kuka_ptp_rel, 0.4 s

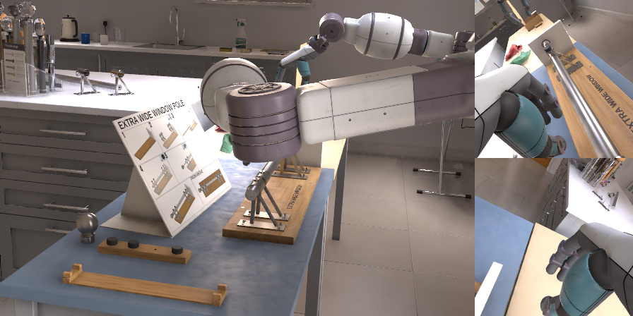R joints 104 75 -70 95 74 -63 22, 771 -528 233, 0 0 -100, 100 0 0, 36, tips 21 29 153, 34 86 155, 9 86 155. L joints 104 40 -82 102 94 -52 -22, 699 -19 139, 2 -8 -100, -19 98 -8, 29, tips 21 -33 153, 34 -82 155, 9 -83 154. Torso joints 436. Base. Camera 93 1379 533, 40 -88 -26, -91 -42 3

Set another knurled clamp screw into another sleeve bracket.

R: PTP_REL {A1 -0.12, A2 -0.01, A3 -0.07, A4 -0.02, A5 -0.03, A6 0.11, A7 0.02}
L: PTP_REL {A1 -3.13, A2 9.37, A3 2.05, A4 0.76, A5 5.58, A6 -1.29, A7 -10.86}
L: GRIP(29.1)
SET_torso({t1 1.0})
